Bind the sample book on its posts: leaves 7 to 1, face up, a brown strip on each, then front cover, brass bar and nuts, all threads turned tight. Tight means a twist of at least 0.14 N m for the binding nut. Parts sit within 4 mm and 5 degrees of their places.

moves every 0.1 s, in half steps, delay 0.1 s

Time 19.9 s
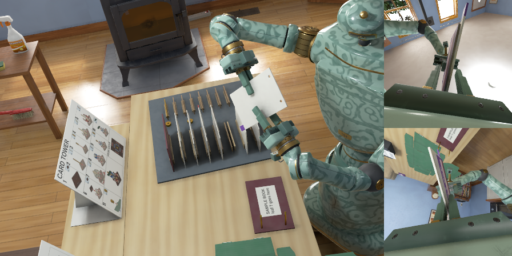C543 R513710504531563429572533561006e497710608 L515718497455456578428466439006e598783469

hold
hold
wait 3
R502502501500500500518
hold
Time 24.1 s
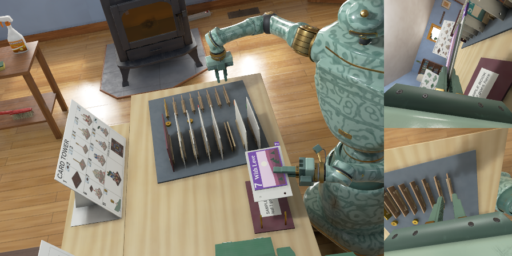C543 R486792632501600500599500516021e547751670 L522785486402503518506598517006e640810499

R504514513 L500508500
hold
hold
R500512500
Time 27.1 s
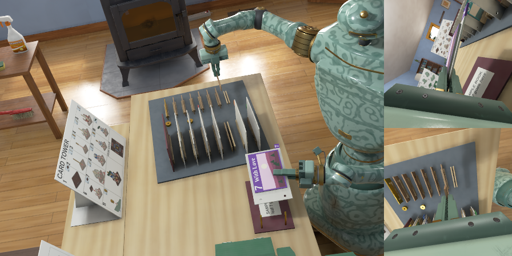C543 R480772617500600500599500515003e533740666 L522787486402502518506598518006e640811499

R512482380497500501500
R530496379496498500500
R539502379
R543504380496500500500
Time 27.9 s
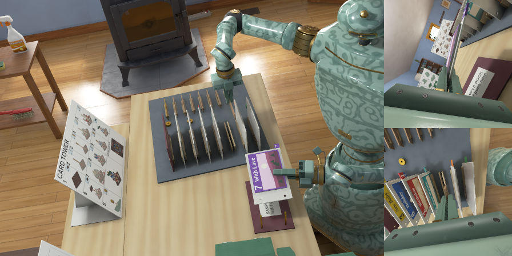C543 R493769564501600498599500516003e505725640 L522787486402502518506598518006e640811499

R545502381
R545500381
R546500380
R546500380
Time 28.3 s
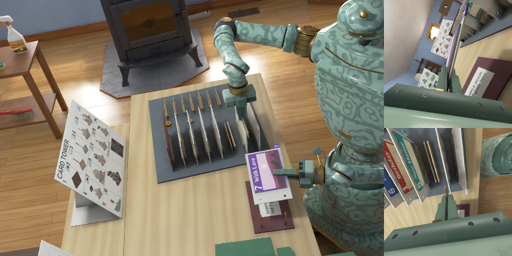C543 R504769538501600497599499517003e496719616 L522787486402502518506598518006e640811499

R544500383
R544500383
R541502384497502501500
R536504381
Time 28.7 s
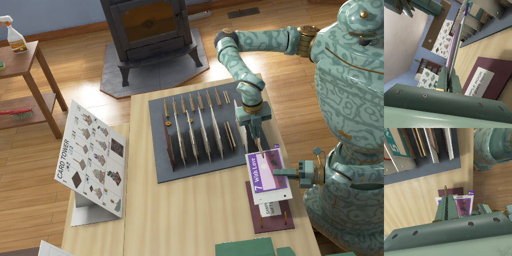C543 R515769509501600498599499516003e497714581 L522787486402502518506598518006e640811499

R527510381493504501500
R517516383488506501500
R508520383486506502500
R505522381486506502500
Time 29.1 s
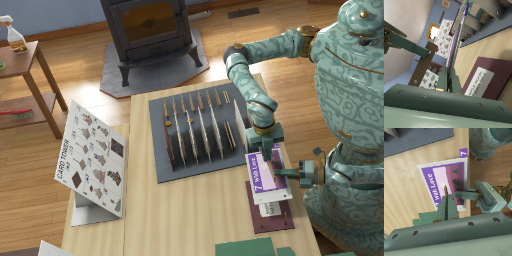C543 R520772483502600492599499513003e505718559 L522787486402502518506598518006e640811499

R502522382486508502500
R499520387484508501500
R499518405486506502500
R499516423488504501500
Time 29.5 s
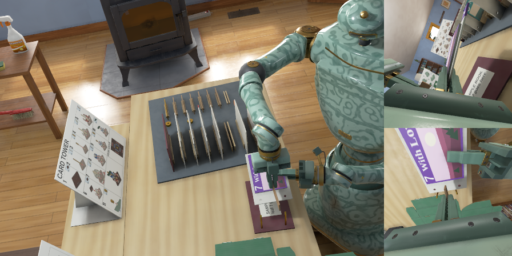C543 R521776461503599484600499508003e514723545 L522787486402502518506598518006e640811499

R497510449492502503500
R494506472494502504500
hold
hold
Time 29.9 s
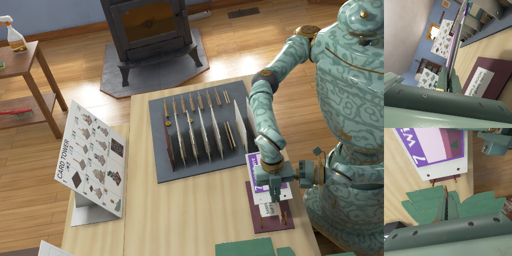C543 R521778451502598479600500507003e524727536 L522787486402502518506598518006e640811499

R497500501
hold
hold
L499504493
L498506481
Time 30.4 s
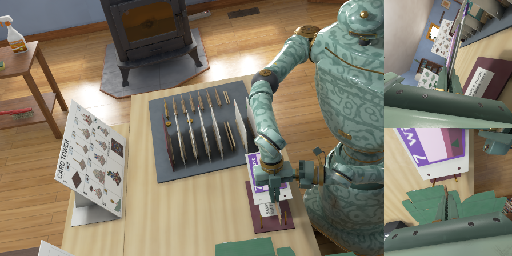C543 R521778451501598479600500507003e524727536 L522787486402502518506598518006e640811499

L498508470
L496510460
L496510460
L498508465
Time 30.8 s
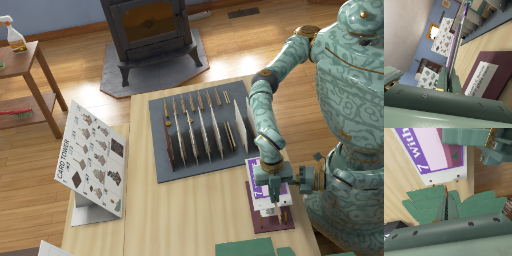C543 R521778451501598479600500507003e524727536 L521788480402502518506598518006e640810493

L498508477
L498506490
L501512498e499500506
L503516499
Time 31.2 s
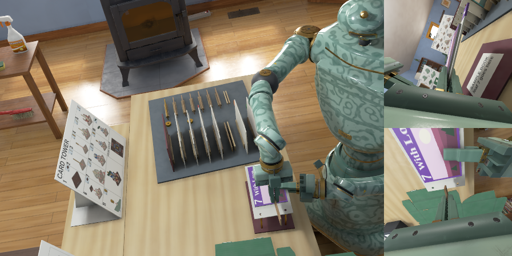C543 R521778451501598479600500507003e524727536 L521790474402502518506598518006e639809489

R502502501 L500522500
L500526500
L500526500
L502524501
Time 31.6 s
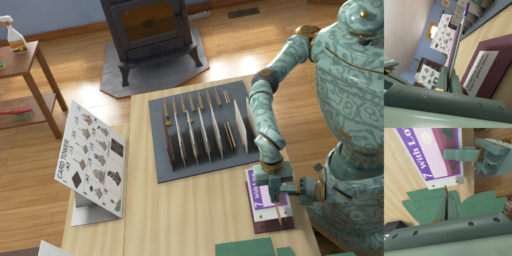C543 R521778451501598479600500507003e524727536 L521794474402502518506598518006e640809490

L502520501
L500514500
hold
hold
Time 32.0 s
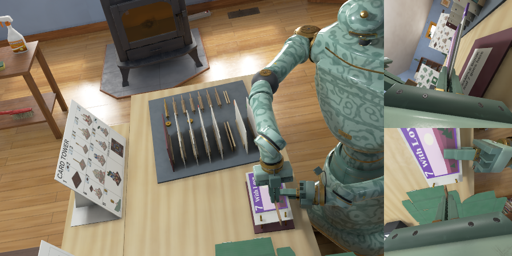C543 R521778451501598479600500507003e524727536 L521798474402502518506598518006e641810490

hold
L502500501500500500540
L502500501500500500540
L502502501500500500540
L500502500500500500540
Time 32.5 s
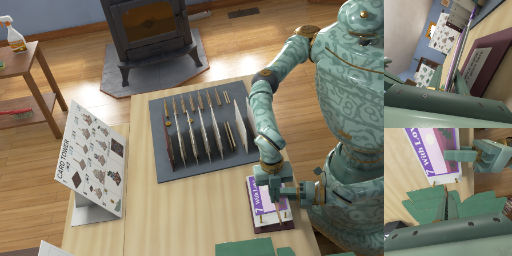C543 R521778451501598479600500507003e524727536 L521798474402503518506598518042e641810490

L500502500500500500539
hold
hold
hold
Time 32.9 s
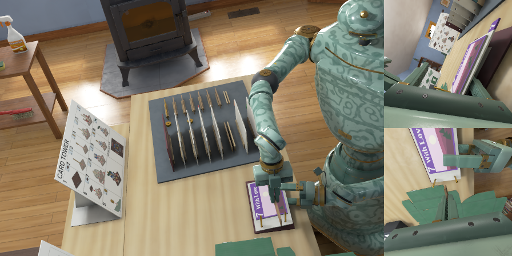C543 R521778451501598479600500507003e524727536 L521798474402503518506598518090e641810490

L506500501
L514500498
L529504497
L544508493
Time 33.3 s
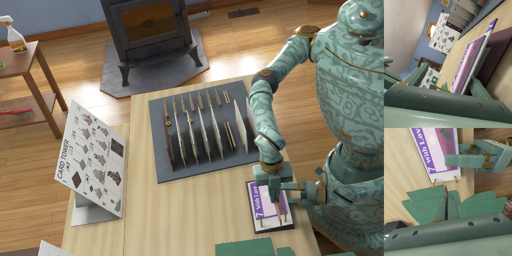C543 R521778451501598479600500507003e524727536 L522798474402503518506598518090e642810490

L554506491
L552502491499500502500
R499500502498504499500 L538484492497500501500
R496502507494508499500 L518454496495502502500e509496482
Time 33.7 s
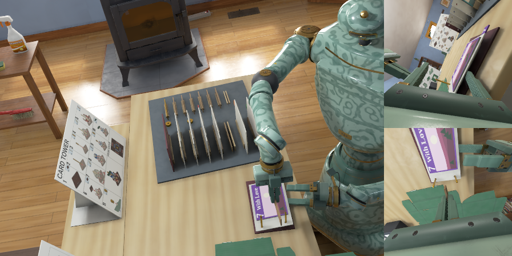C543 R521778451501598479600500507003e524727536 L533799472402502518506598518090e653809489

R494502517487518500500 L498442495487508503460e486494466
R490502529477530497500 L479448492475516505460
R486504536471536494500 L471456487464520509460
R484504539471538494500e440486577 L467464485458522508490
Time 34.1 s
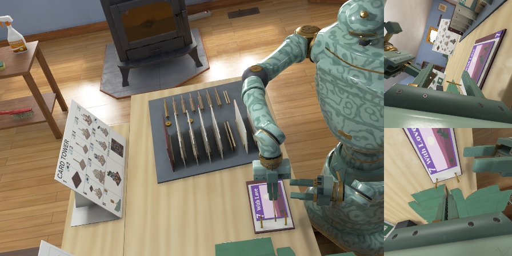C543 R519778455498595469600499492003e514726545 L533788470403503524504600507054e651808481

R486502540471540496500 L465468485455524509500
R488502541469542495500 L464468482455526509500
R488502541470540493500 L464470482455526509500
R488500537473536495500 L464470482455526509500
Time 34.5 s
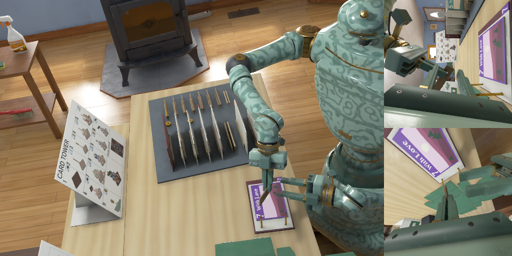C543 R516778464488586450592491463003e502724561 L525780466409507540496596474044e640801466

R490500529479530498500 L466472483457524509500
R493502519485520499500 L471472483460520509500
R496502512492510498500 L477480488468516506500
L484488492480512503500
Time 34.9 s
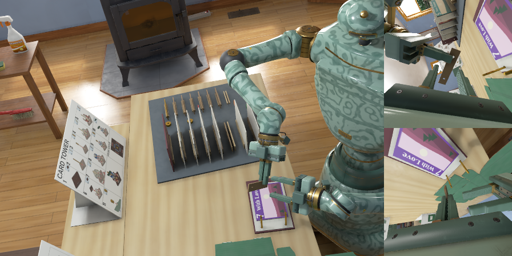C543 R513778470478577440582481445003e498725570 L517774462417516553481582446044e627791455

L493494496490506502500
hold
hold
hold
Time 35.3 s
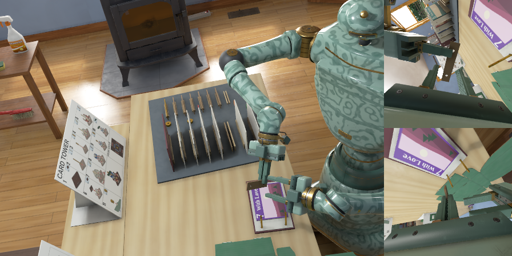C543 R513778471477576439581480444003e498725571 L515772461420520556477576439044e623787453

L493506505
L484510510497500501500
L474512516
L468514519499500502500
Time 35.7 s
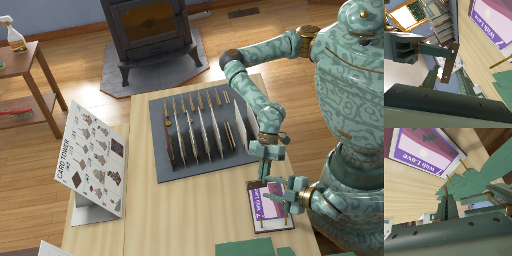C543 R513778471477576439581480444003e498725570 L513773462419520556476575438044e621787454

L470512519
L481506515
L492504507
L499502502
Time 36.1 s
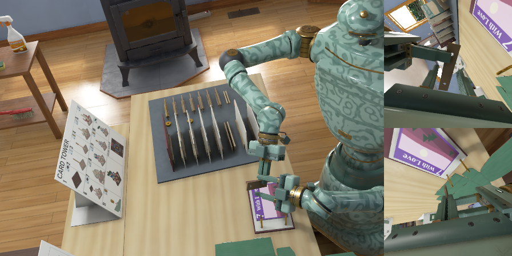C543 R513778471477576439581480444003e498725570 L507775466419520556476575439044e616787457

hold
L502500501500500500460
L502500501500500500460
L502502501500500500460
L500502500500500500490
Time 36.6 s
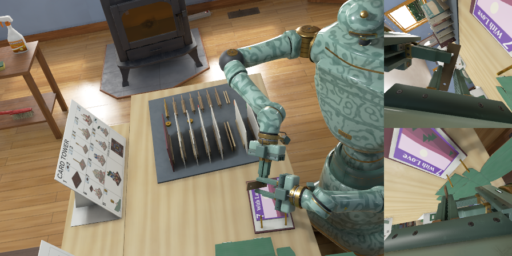C543 R513778471477576439581480444003e498725570 L507775466419520556476575439025e616787457

L500502500500500500490
L500502500498500499490
hold
hold
hold
